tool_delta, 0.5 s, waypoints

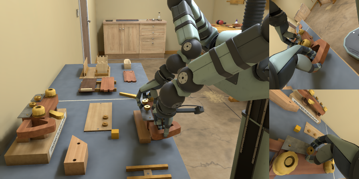R 49 392 808, -1 100 -1, -94 0 35, 34, tips 13 15 104, 20 62 105, 5 62 105, -8 34 53. L 100 420 671, 0 100 0, 15 0 -99, 18, tips 13 -24 104, 21 -56 105, 5 -53 106, -8 -36 47. Base. Camera 1357, 0 37 93, 100 0 0

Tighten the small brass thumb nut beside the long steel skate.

R499500500501500441501t500499500i500500500m500500500r500500501 L500500500500500500485t500477492i498511497m500510495r500500500 B500500500
